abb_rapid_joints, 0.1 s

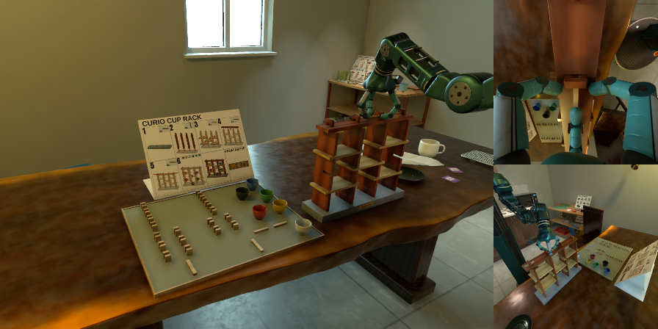R joints 54 67 50 -16 -80 -157, 431 -537 317, 0 0 -100, -17 98 0, 45, tips 0 -31 137, 26 15 136, -26 15 136. Torso joints 709. Base. Camera 643 608 605, 17 -90 -39, -98 -19 2
MoveAbsJ [54.2,66.6,50.3,-16.4,-80.0,-156.7], vmax, fine, tool0;
g_MoveTo 44.5;
Set_thumb [0.0,-30.6,136.6];
Set_index [26.4,15.2,136.2];
Set_middle [-26.4,15.3,136.3];
Set_torso [709.4];
Set_base [0.0,0.0,0.0];

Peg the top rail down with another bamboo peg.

MoveAbsJ [55.2,66.8,49.7,-15.7,-79.4,-157.5], vmax, fine, tool0;
g_MoveTo 44.9;
Set_thumb [0.0,-30.4,136.6];
Set_index [26.7,15.1,136.2];
Set_middle [-26.6,15.0,136.2];
Set_base [0.1,0.0,0.0];
